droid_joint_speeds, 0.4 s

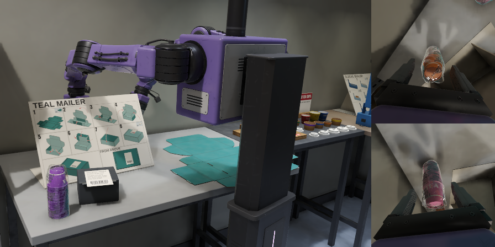R joints 108 -14 5 56 45 -54 -75, 625 -22 921, 4 40 -91, -99 12 1, 88. L joints 91 23 65 50 82 85 -67, 651 225 929, 0 0 -100, -92 -39 0, 88. Torso joints 828. Base. Camera -670 905 1347, 69 -68 -26, -69 -72 5

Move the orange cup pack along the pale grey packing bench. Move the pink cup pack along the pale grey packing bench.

[-0.16, -0.03, -0.03, -0.18, -0.01, -0.02, 0.05, 0.13, -0.10, -0.04, 0.00, -0.08, 0.00, -0.09, 0.01, 0.13, 0.004, 0.000, 0.000, 0.000]
